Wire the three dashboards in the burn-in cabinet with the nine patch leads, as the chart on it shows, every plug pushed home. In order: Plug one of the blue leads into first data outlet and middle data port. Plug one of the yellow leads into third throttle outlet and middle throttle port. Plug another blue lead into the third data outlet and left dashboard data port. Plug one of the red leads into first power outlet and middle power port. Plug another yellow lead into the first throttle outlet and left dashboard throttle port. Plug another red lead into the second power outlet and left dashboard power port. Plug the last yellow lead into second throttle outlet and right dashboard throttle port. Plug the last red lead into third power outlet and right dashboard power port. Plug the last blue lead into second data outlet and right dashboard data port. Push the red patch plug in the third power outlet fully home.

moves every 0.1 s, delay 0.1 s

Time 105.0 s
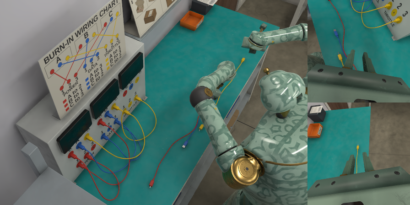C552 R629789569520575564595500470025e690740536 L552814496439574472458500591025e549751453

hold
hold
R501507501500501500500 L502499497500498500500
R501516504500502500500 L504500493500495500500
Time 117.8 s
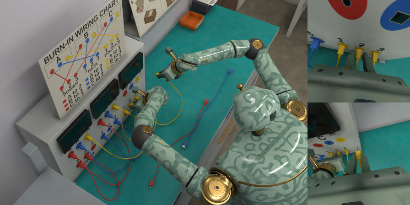C552 R509789520444575536554500584014e610744515 L476824501443574535552500585025e493761414

L505495497
L509489494
L514480488
R500499499 L519472483
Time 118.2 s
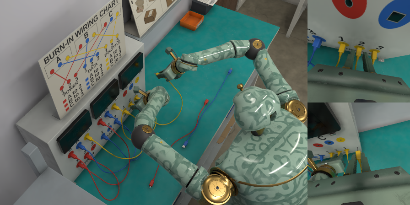C552 R509788519444575536554500584014e610744515 L478822500443574535552500585025e492759413

R497500496 L520469477
R492501491 L518469472
R484503485 L513469467499501500500
R479504481500501501500 L508470464e490479471
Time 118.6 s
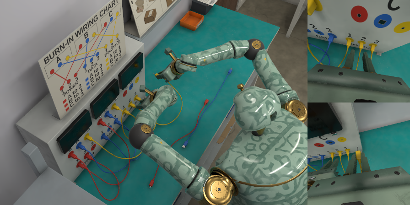C552 R507789518444575536554500584014e608744514 L485810491443574536553499585025e491749407

R476505480 L501472463e488482466
R477506483 L497475464
R480506491 L495480472500500499500
R483507499 L497487481
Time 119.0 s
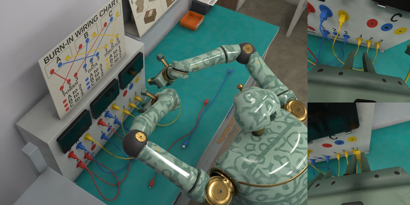C552 R498791511444574536555500584014e598745509 L487799476443574536553500584025e486740394

R486507504 L498493490499500500500
R489506506
R494503504
R497501502
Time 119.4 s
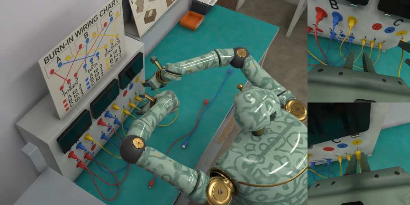C552 R492794511444574536554500584014e593748506 L486795471444574536554500584025e485738388

hold
hold
hold
R499499502
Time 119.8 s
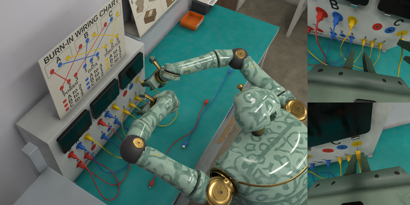C552 R491795512444574536554500584014e592749506 L485795471443574536554500584025e485738388

R497499503
R496499503
R496499502
R497499502
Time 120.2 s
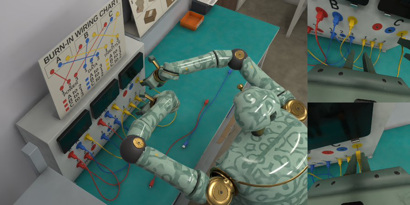C552 R489795513444574536554500584014e591749505 L485795471444574536554500584025e485738388

R497499502
R495499503
R493500504
R491500506
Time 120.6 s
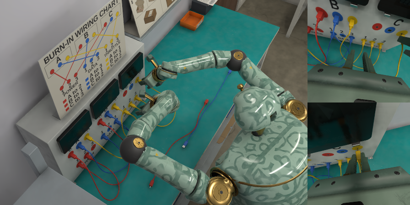C552 R488795514444574536554500584014e590750505 L486795471443574536554500584025e485738388

R490501507
R488501508
R487501509
R489501508
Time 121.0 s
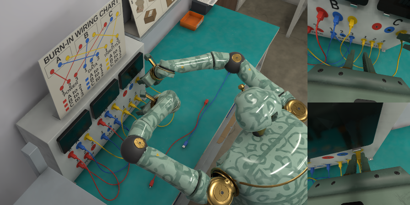C552 R486795516445576536555501584014e588751502 L486795471443574536554500584025e485738388

hold
hold
R496501503
R501501500502500503511
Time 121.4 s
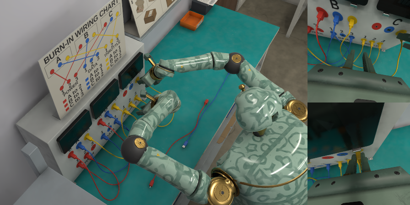C552 R486795516445576535555500584014e587752502 L486795471443574536554500584025e485738388

R502501499
hold
hold
R501498499 L501499499
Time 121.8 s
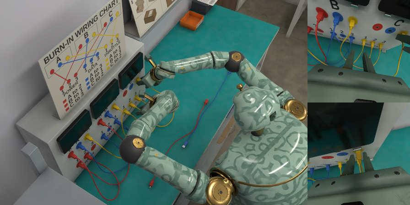C552 R486795515444574536554500584025e588751504 L485795471443574536554500584025e485738388

R504494497 L501500495500497500500
R509488494 L502500490500494500500
R518481490500501500500 L505499483500489500500
R525478488500504500500 L506499476500484500500
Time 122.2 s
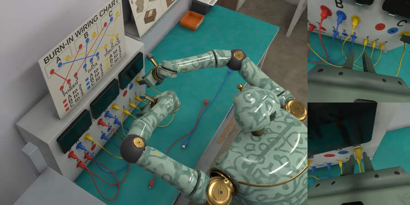C552 R488792514443574537555500584025e590749504 L486795468442574532549500587025e486738388

R532482488500509500500 L507501473500481500500
R536490489500513499500 L507505472500481500500
R539496490500517499500 L506509473500480500500
R541500493500519499500 L506511474500480500500
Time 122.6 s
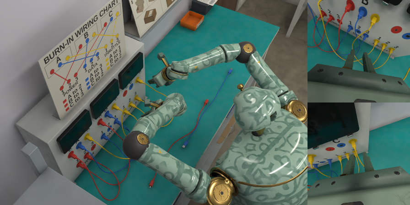C552 R502786509449574544565500576025e597740506 L489797457435574517524499597025e488734389

R541505495500519500500 L506513474499480500500
R539511499500520500500 L506514474499481500500
R537516503500520499500 L506514474500481500500
R536520505500520499500 L506513474500480500500
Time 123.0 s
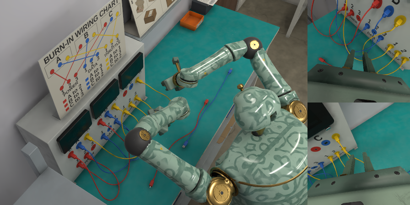C552 R518789508462574556583501555025e602734506 L491803447433574498496500600025e489734393

R536523507500520499500 L506513474500480500500
R535523507500520499500e500506504 L506513474499481500500
R535523507500520500500 L506513474499481500500
R535523507500519500500 L506513474500480500500e494515502
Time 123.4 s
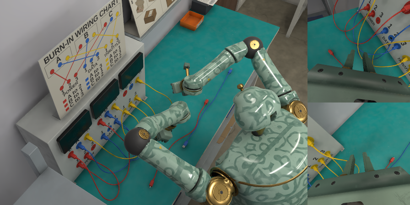C552 R532798510480574564596500530025e603734507 L493808436437574479468500595025e489737395

R535522507500519500500 L506514474500480500500
R534522507500519499500 L506514474500481500500
R534522506500520499500 L506513474500481500500
R534522506500520500500 L506513474500480500500
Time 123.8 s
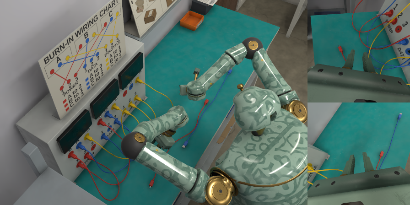C552 R546808514498574567600500503025e604737509 L496814425445574462443500582025e486743394

R534522507500519500500 L506513474499480500500
R534522507499519500500 L506513474499481500500
R535523507499519500500 L506514474500481500500
R533523506500519499500 L506515475500481500500
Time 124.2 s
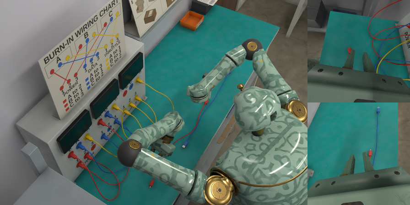C552 R560817517517574565597501475025e606742512 L498820415458574448423500563025e482749391

R527525505500516499500 L505519479500483500500
R519527503500513500500 L503522485500486500500
R511524502500509500500 L502521492500490500500
R504517500500505500500 L501516497500494500500
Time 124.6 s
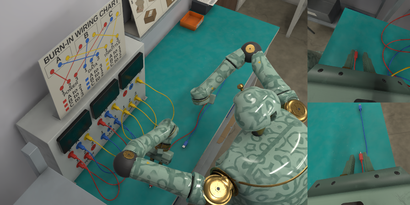C552 R570828519531574560589500454025e608749516 L500828407471574440410500544025e478758385

R501509499 L501509499
hold
hold
hold
R501505501500501500500 L500506499500499500500e499509499
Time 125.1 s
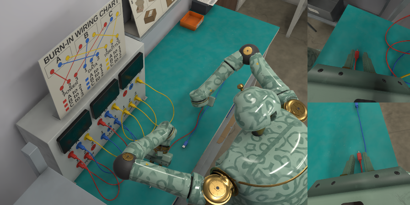C552 R571832519532574559588500452025e606752516 L500832407473574439409500541025e478762385

R501511502500503500500 L501512498500498500500
R501517503500504500500 L501517497500498500500
R501518502500503500500 L501518497500498500500
R501515501e497515501 L501515498
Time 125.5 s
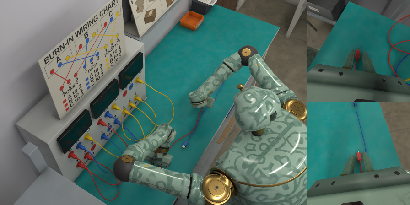C552 R571836520534574557586500449025e605756516 L500836406474574438408500539025e477766385

R500509500 L501510499
R500504499
hold
hold
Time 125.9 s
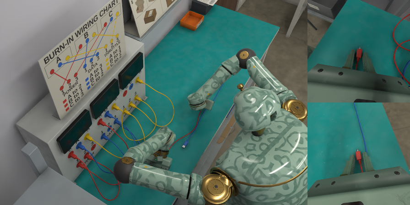C552 R571840520535574557585500448025e605759517 L500841406475574438407500538025e477770385

R500501500500500500475 L500500500500500500475
hold
R500501500500500501500
hold
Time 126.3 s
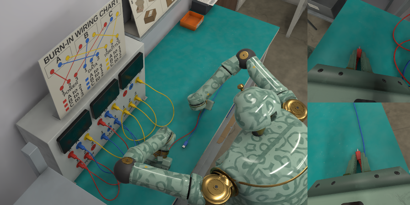C552 R571840520536574557585499448014e605760517 L500841406475574438407500538014e477770385

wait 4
L499500500
hold
hold
hold
R499496499 L500495501
R497490497500499501500 L500488503501501500500
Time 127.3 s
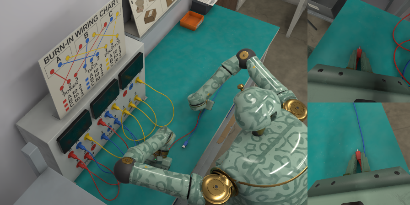C552 R571840520536574557585500448014e605760517 L500841406475574438407500537014e477770385

R493479495500496500500 L499478504501505500500
R490470493500492500500 L497471505500509500500
R485464491500488500500 L493466505499514500500
R480462491500484500500 L490464506499518500500
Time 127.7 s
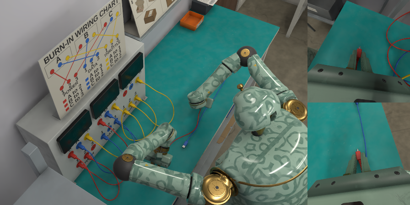C552 R569833518532574559588500453014e605754516 L499833408471575440410500544014e478763386

R478461491500483500500 L489464505500520500500
R478461491500482500500e503475492 L489463505500520500500
R477462490500482500500 L488464506500520501500
R476464490501482500500 L487465506500520501500
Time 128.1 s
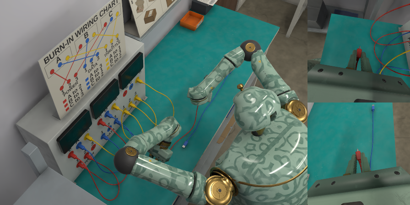C552 R560817514517574565597500475014e605742512 L495818410456575450425500567014e480748384

R472468488501482500500 L484467507500520500500e507474481
R468472486500482500500 L481470508500519500500
R465477486500482500500 L477473510500519500500
R463479486500481500500 L475474513500520500500
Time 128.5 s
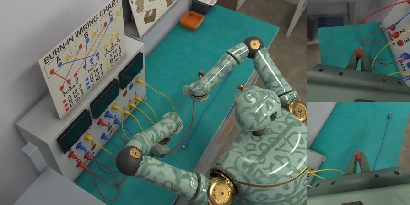C552 R548804509500574567600500501014e605734508 L488804413443575465447500585014e483736376

R463479485500481501500 L474476513500520501500
R462479484500481501500 L473478513500520501500
R462483484500482500500 L471485513500520500500
R461488484500482500500e486505493 L469492514500520500500
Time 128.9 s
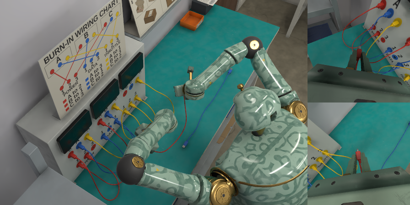C552 R533795503481574565596500528014e601731503 L477795418435574482474500596014e485731365

R459494484500482501500e486510496 L468498514500520501500
R459497483500482501500 L469502515501521501500
R458499483500481501500 L473511513501521500500
R458499482500481501500 L478520510501520500500
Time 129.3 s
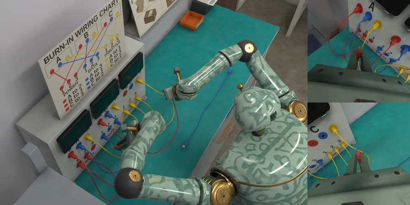C552 R516792497466574558586500551014e595734500 L464793424433574501503500600014e483735355

R459497483500481500500 L483528508500520500500
R460494484500482500500 L487533506500520500500
R461491485500483501500 L489535505501520500500
R462490488500484501500 L489536505501519500500
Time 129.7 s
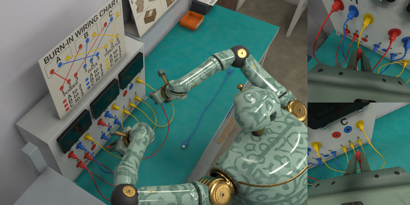C552 R499790490452574547570499572014e588738497 L456803428436574520531501595014e480746347

R467496495500488501500 L486533508500515499500
R471504503500492501500 L483529511500510499500
R475512510 L480524513500505500500e495517507
R478514512 L479519513
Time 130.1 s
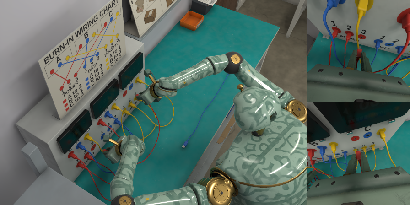C552 R484789487444574538556500583014e582743493 L449817432442574534551500586014e479755344

R484512510500500500500 L483514511
R490509508 L489509508501500500500
L496504504
R499501501
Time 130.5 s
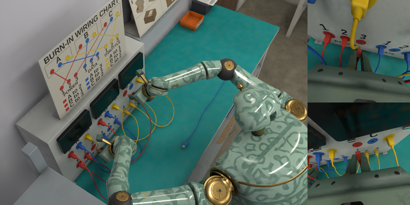C552 R477794491444574537555500584014e577749490 L442823436443574535552500585014e477759349

hold
R501500500
hold
L500500500
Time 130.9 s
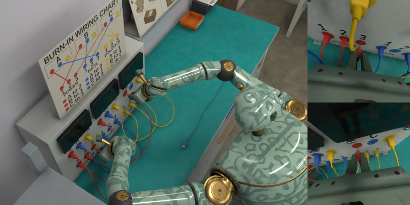C552 R476794492444574537555500584014e577750489 L442823437443574535552500585014e477759349

R498499501 L498500501
R496499503 L495499503
R495500503 L495499503
R496499503 L496499503
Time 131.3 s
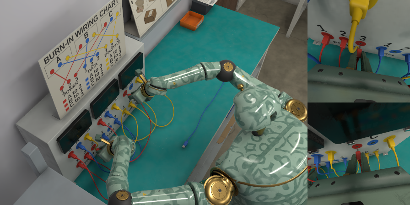C552 R476794492444574537555500584014e577750489 L441823437443574535552500585014e477759350

R497499502 L497499502
R497499502 L496499502
L495500503
L494500504
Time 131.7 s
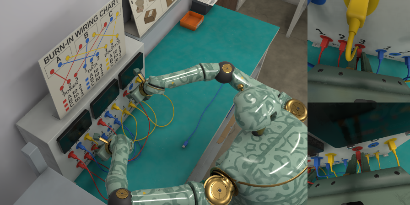C552 R474794494444574537555500584014e575751487 L439823438443574535552500585014e477759351

R497500502 L493500504
R494500503 L491501505
R491500505 L489501506
R490501506 L488501507
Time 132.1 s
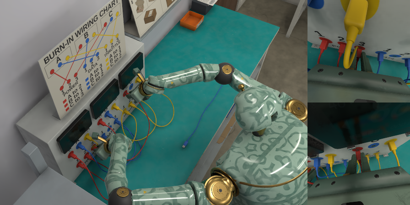C552 R474794494444574537555500583014e575752486 L438823439443575535552500585014e476759352

R488501507 L488501507
R487501508
R488501508
hold
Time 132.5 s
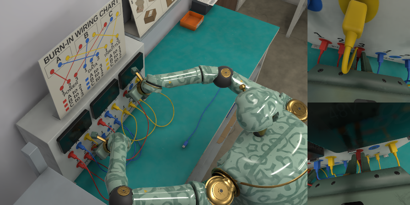C552 R472794495446576537555500583014e573753483 L437823439444575534552500585014e476759353

hold
hold
R496501503 L495501503
R500501500501499503511 L500501500501500502511
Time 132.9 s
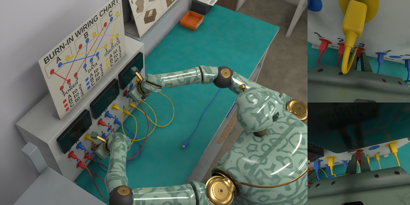C552 R472794495446576536555499583014e573753483 L437823439444575534552500585014e476759353

R501501499 L501501499
hold
R502498498
R502498499 L502499499
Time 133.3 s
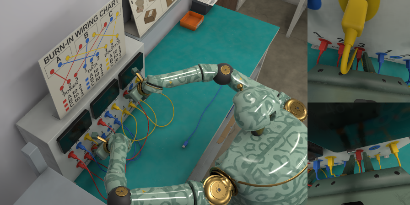C552 R472795495444574537554500584025e574752487 L437823439443574534552500586025e476759352

R505495498 L504496498
R510488495500501500500 L508490495
R520480491500502500500e512484511 L514481492
R530478489500503500500 L520476490501498500500
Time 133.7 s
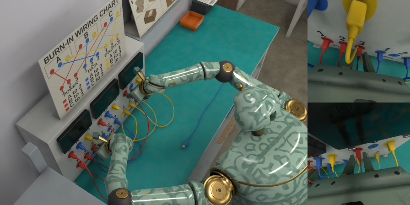C552 R475792493444574537555500583025e576750488 L440821438443574535552500585025e477758351

R541482493500507500500 L524472490500495500500
R549490497500511500500 L527471492500491500500
R553498505500513499500 L529471494500487500500
R553504514500515499500 L531472496500485500500
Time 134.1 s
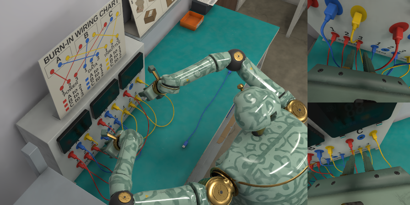C552 R492786490447573543564500577025e585740495 L450810434440574530544499590025e478754347

R551510523500516499500 L532472497499484500500
R549514529499516499500 L531473497499484500500e506469525
R548515533499516499500 L532478499500483500500
R547515534500516500500 L534485502500483500500
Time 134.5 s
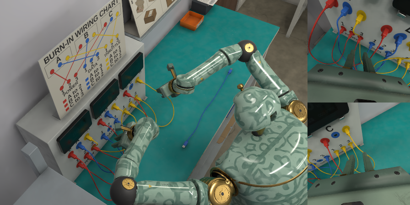C552 R512790500458574553579500561025e597735503 L462799433435574516523500597025e480744354

R546516534500515500500e527504519 L536497506499483500500
R545516534500515499500 L536506509499484500500
R546516535500516499500 L537512511500484500500
R546515534500516499500 L537513512500484500500
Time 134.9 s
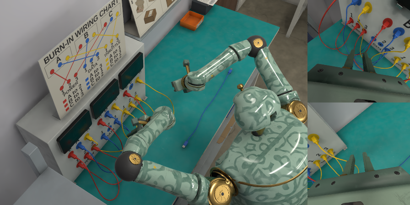C552 R531797515470574561590500543025e608736511 L477799436433574500500500600025e483736372

R546515533500515499500 L538515511500483499500
R546515534500515500500 L538515512500484499500
R545515533500515500500 L537515511500484500500
R545515533500516499500 L537514511500484500500
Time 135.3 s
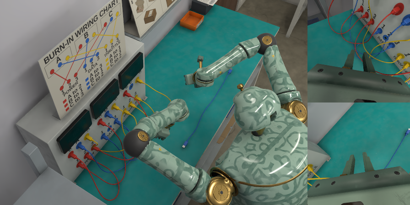C552 R550803529484574565597501523025e620737516 L492805441435574484476500597025e488736393

R545515533500516499500 L537514512500484500500
R545515533500515500500 L537514512500485500500
R545515533500515500500 L538514511500485500500
R546514533501515500500e529515507 L538514511501484500500
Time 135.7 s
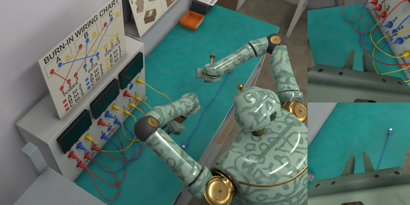C552 R569810543499574567600500501025e633741520 L508811446440574469455500589025e496741410

R545514532501515499500 L537515511501484499500
R545515532500515499500 L536515512500484499500
R545515533500515500500 L536515512500485500500
R545515533500515500500 L537514511500485500500
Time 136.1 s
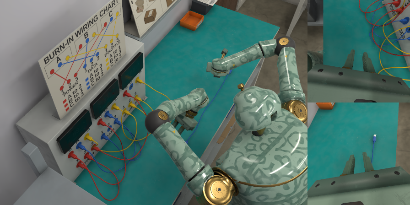C552 R587816557514574565598500479025e645747522 L523817451449574456435500576025e505749423

R545515533500515500500 L536515511501485500500
R542515531500514500500 L534516510501485500500
R535519526501513500500 L526520508500487500500
R526523519501510500500 L518522505500490500500
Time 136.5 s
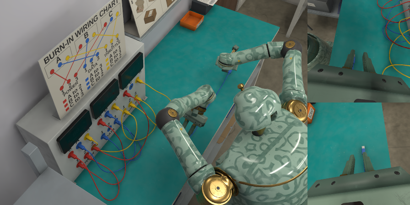C552 R605823570527575561591500460025e654752523 L538824455459574447420499560025e515758432

R514522510500506500500 L509521502500494499500
R506516503500503500500 L503515500501497499500
R501508500 L500508499
R500503499
